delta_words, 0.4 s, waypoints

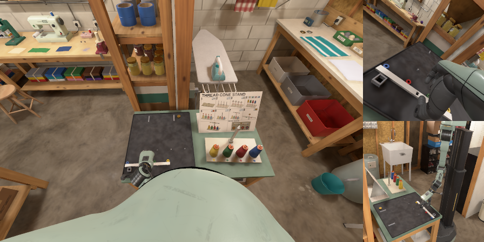R -215 892 313, -1 100 9, -5 -9 99, 23, tips 22 27 129, 22 86 130, 8 52 90, -14 49 80. Base. Head 12 54. Camera 1747, 0 81 58, 100 0 0

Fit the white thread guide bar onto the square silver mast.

R left 5 down 29 tipaway 0 close 7t500505500i501490500m500500500r500500500 B500500500
